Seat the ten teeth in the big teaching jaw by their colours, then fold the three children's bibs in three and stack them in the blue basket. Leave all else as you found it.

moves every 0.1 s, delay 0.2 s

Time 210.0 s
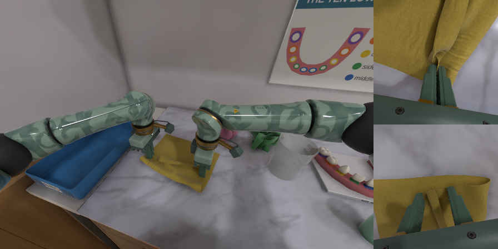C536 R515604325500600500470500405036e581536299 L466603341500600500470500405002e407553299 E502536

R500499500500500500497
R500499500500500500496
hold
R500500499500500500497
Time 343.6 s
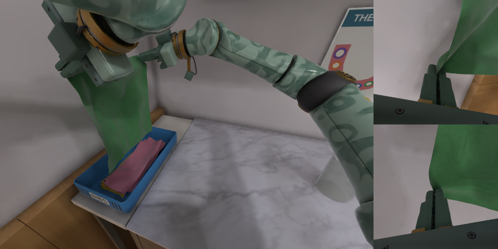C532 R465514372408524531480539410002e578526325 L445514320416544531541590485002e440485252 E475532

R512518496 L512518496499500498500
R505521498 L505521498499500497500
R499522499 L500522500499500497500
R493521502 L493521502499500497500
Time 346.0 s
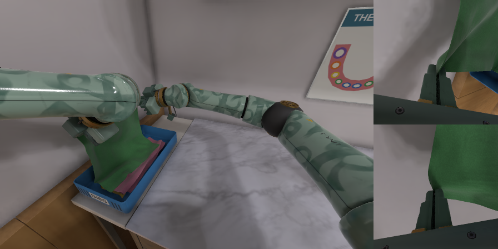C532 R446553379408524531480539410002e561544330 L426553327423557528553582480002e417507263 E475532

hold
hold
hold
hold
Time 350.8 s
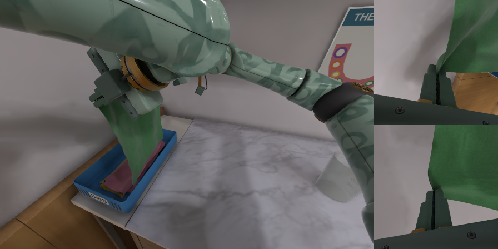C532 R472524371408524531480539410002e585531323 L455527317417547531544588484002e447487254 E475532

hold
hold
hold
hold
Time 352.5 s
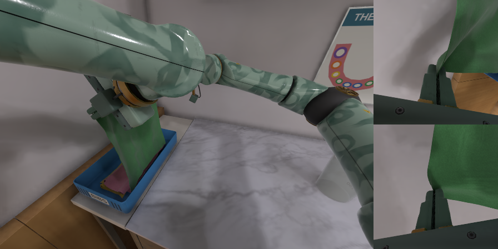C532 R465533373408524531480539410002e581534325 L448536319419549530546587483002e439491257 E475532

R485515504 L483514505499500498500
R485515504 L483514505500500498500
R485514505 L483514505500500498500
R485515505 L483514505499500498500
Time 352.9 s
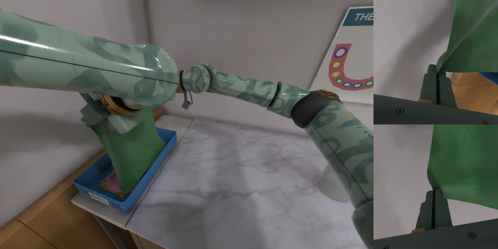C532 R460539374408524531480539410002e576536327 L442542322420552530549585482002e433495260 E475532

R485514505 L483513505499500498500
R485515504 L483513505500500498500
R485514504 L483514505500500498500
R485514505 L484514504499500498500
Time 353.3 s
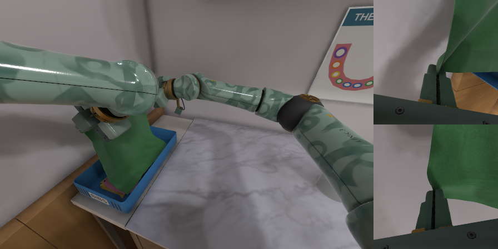C532 R452547377408524531480539410002e568540329 L434549324422555529552583481002e424501262 E475532

R487512504 L486511503
R491508502 L490507503500500499500
R496503501 L495504501
R499500500
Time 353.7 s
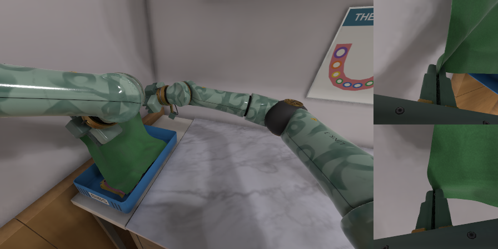C532 R447552379408524531480539410002e562543329 L428554326423557528553582480002e418506262 E475532

hold
hold
hold
hold
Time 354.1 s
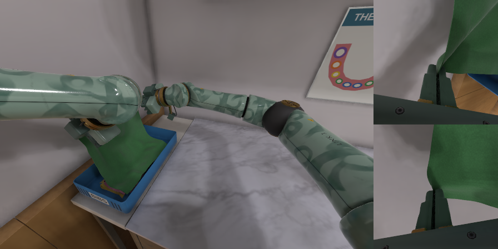C532 R446553379408524531480539410002e562544330 L427554326423557528554582480002e418506262 E475532

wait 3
R505503497500500498500 L504502498
R510507496500500496500 L509506496499500499500e503504504
R515510494500499494500 L515510494499500498500e506502504
R517512493500498492500 L518513493e510501505
R519514492499498492500 L519513493500500498500
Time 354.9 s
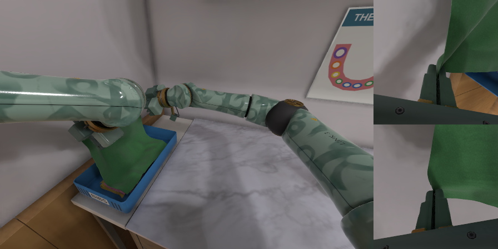C532 R449555378409527531481540410002e564543329 L430556326424558528554581480002e419507263 E475532

R520514492499499492500 L520513492499500497500
R519514491500499492500 L520514492
R519513492500499493500 L519513492499500498500
R519514492499499494500 L519514492499500497500
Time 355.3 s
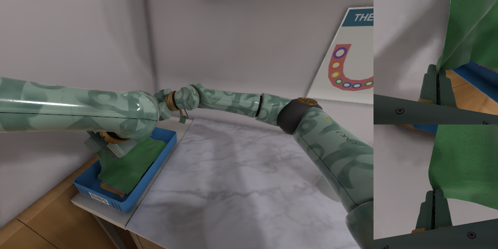C532 R458562375413539529489542410002e572541328 L439563322425561528557580479002e425508266 E475532

R519514492499499494500 L519513492499500497500
R519513492500499493500 L520513492499500497500
R520512492500499493500 L520513492499500497500
R520513492499499494500 L520514492
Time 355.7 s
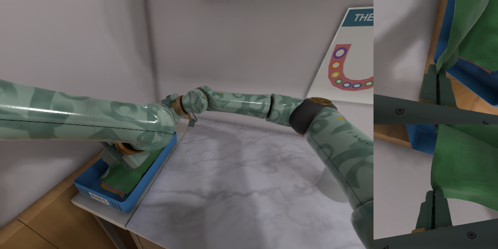C532 R466568372416547528493542409002e579540327 L447569319428564527560577478002e430508268 E475532

R519513492499499494500 L519513493499500498500
R516511494500499495500 L516511494499500498500
R512508495500499496500 L512508495499500498500e506506504
R506504496e505497498 L506504497
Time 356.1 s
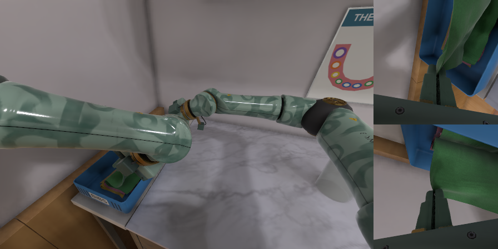C532 R474573369420554527498542409002e584540325 L455575316429566526562575477002e435510270 E475532

hold
hold
hold
R500500500
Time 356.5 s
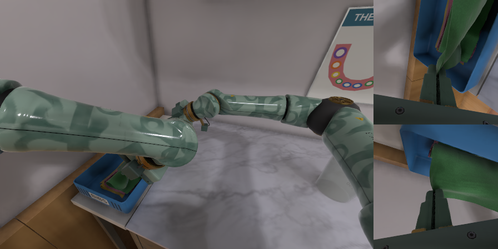C532 R476574368421556526499542409002e586539324 L457576316430567525563574476002e436511270 E475532

hold
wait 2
R500500499500500499500 L500500499
R498504500500499496500 L499504500500500498500
R496508501499499493500 L497509501499500495500
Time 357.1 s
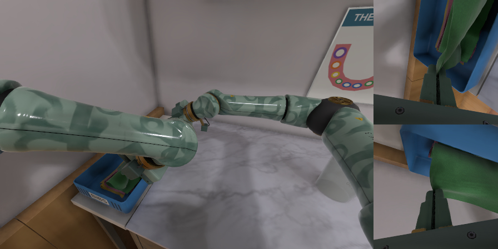C532 R476575368421556526500542409002e585539324 L457576316430567525563574476002e436511270 E475532

R494513501498499490500 L494514502498500493500
R492516502498499488500 L491516502497500492500
R490516503499499488500 L489516503497500492500
R487514504499499489500 L487515504497500493500
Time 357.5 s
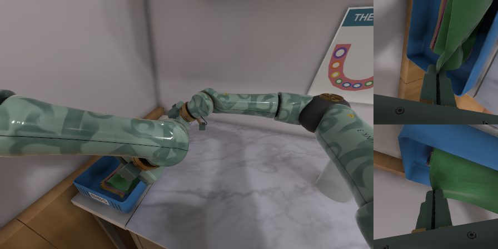C532 R474579369428565524506540408002e581538326 L455580316435572524568569475002e432514271 E475532

R486513504499499490500 L486513504498500494500
R486512505499499491500 L486512505498500494500e478519498
R486511505499500492500 L485512505498500493500
R486511504499500493500 L485511505498500494500
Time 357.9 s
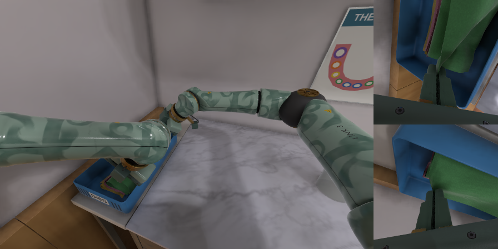C532 R468586371439577521514536408002e566536329 L449587319444580520575560472002e420523271 E475532

R486511504499500493500 L485511505498501494500
R486510505499500493500 L485510505498501494500
R485510505498500494500 L485510504498500494500
R486509505498500494500 L485509504498500494500
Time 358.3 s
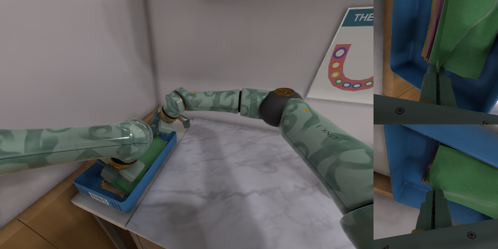C532 R462591374448583519518533407002e554536329 L442593321452586518580551470002e412530269 E475532

R488508504498500495500 L488508504499500495500
R491505503499500496500 L491506503499500496500
R496502501 L495503501
R499500500
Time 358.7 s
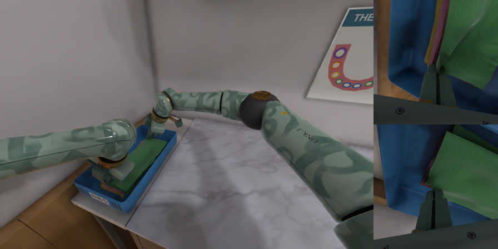C532 R456595376454587516520528406002e543538328 L437596323458590516584544469002e407535267 E475532

hold
hold
hold
R500498502500500500524 L498498501500500500524
R499497505 L496496502
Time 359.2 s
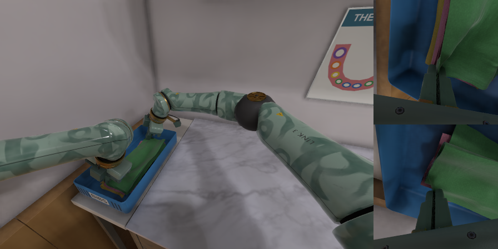C532 R456595376455588517520528406002e542538328 L436597323459590515584544468002e406536266 E475532

R498497506 L494496502
R498497506 L494496501
R497496504 L494495501
R496494503 L494494502
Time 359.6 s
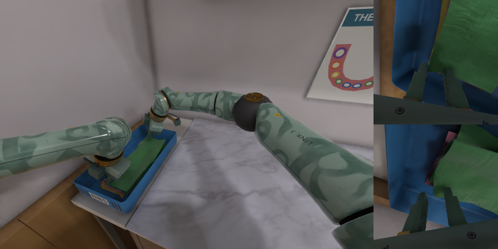C532 R455595378455588517520528406026e540538328 L435596324459590515584544468026e405535266 E475532

R495490502 L495490502
R496485501 L496485501
R500477499 L500477499
R505469497 L505470497
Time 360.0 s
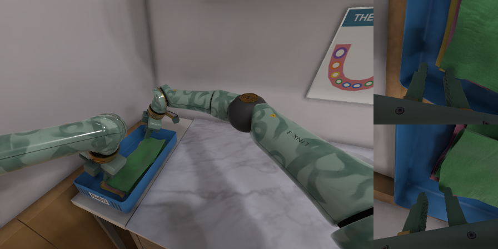C532 R454592379455588517520528406026e536537326 L432592325459590515584544468026e404533265 E475532

R513464495 L513464495
R518463493 L519463493
R519469492 L520469492
R517477493 L517477493e511484501
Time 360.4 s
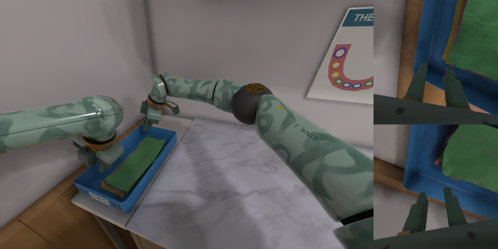C532 R457579378455588517520529406026e542529327 L435579324459590516584544469026e407523264 E475532

R510488496 L509488496
R503496498
hold
hold
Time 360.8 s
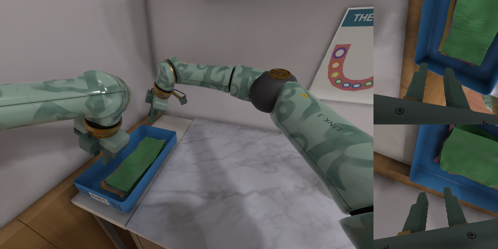C532 R462571376455588517520528406026e548525327 L441571322459590515584544468026e410518264 E475532

hold
L500499499
R506499496499501499506 L501499498500499499504
R515498490498503497500 L504497496500498497500
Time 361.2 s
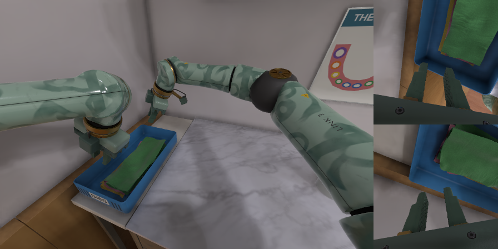C532 R462571376455588517520528406026e548525327 L441571322459590515584544468026e410518264 E475532

R527497482496505495511 L507496494500497494506
R537496475494507493500 L509495492500496492500
R543496471494508492510 L509495491500496492506
R545496470493509491500e533481491 L510494491500496491500e496498497
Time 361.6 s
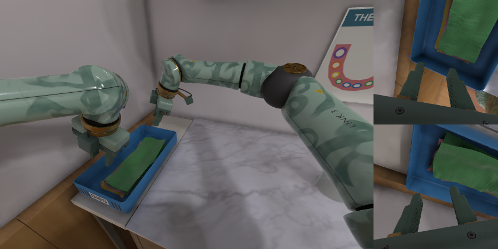C532 R473570369462591515515522404043e557520326 L443570319465593514588537472036e409517263 E475532

R545496469493509490510 L510494491499495491507
R544497469493509491500 L510495491499495491500
R544498469493509492510 L510495491500495491506
R545499468494509492500 L511494491500496491500
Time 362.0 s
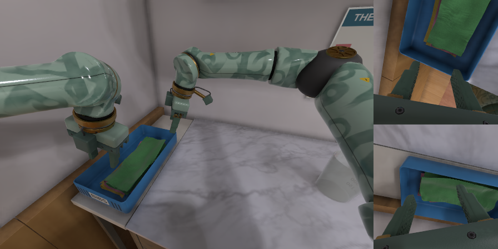C532 R492568357475596511505512401063e572514322 L447568316476597511594525478049e407516261 E475532

R544500468495509493509 L511494490499496491508
R543501467495509494500 L511494489499495491500
R543503467495509494508 L510494488499494492510
R541504467496509494500 L511494486499494492500
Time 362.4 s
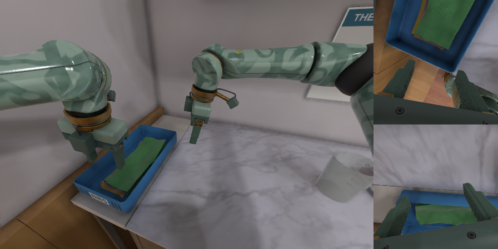C532 R510568343485599506492505400082e587512316 L452566312489599509598512485063e404515259 E475532

R541504467497509495508 L511494483498493493513
R541504467497510495500e535518485 L511493479498492494500
R542504467497510495508e534522484 L512494476497492496516
R541505467497509495500e532524483 L510495474496492498500
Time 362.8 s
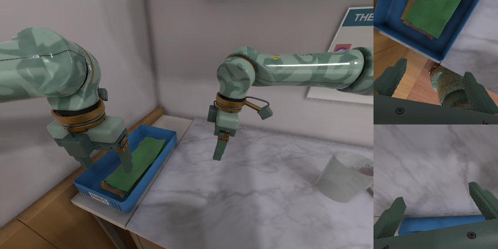C532 R528570330493600504479502402098e602517310 L457563305498600506600502495086e401513256 E475532

R537504470497508496504e528522482 L508496475496492499508
R530503475497507496500e521520486 L507496479496493500500
R519502484498505497500e513514491 L505498486497496500500
R508501493e505507497 L502499494
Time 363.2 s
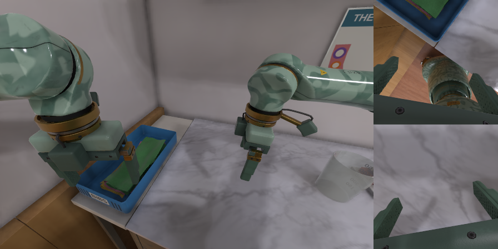C531 R543572318498600501467500406110e614527303 L460562295500600501600500507110e401508253 E475532

hold
hold
hold
R501497499 L500496499e501494497
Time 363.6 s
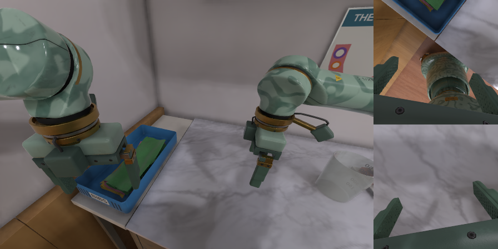C532 R545572316500600500465500406110e615529302 L461561293500600500600500508110e401508252 E475532

R501489499e500502502 L500489499e505480491
R501480498e498501503 L501480498501500500500e509469487
R501476498e497497503 L501475498e510467487
R501477500501500500500e497492502 L500477499e509470489
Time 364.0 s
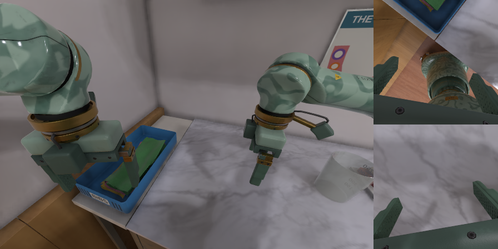C532 R545571317500600500465500406110e615530303 L460560294500600500600500508110e402506251 E475532

R500481501e497490501 L500481500e508474492
R499488501500500500500e498491500 L500488501e506480496
R499496500499500500500e498497501 L499496501e503490499
R500500500e498501501
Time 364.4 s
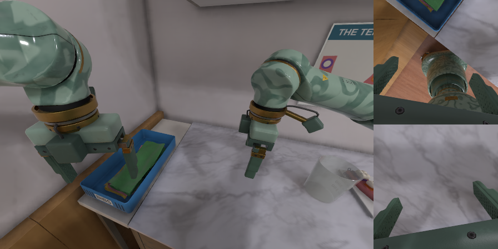C532 R542572322500600501465500406110e611537309 L458561299500600500600500508110e404501251 E475532

L499501500499500500500
hold
hold
E496504
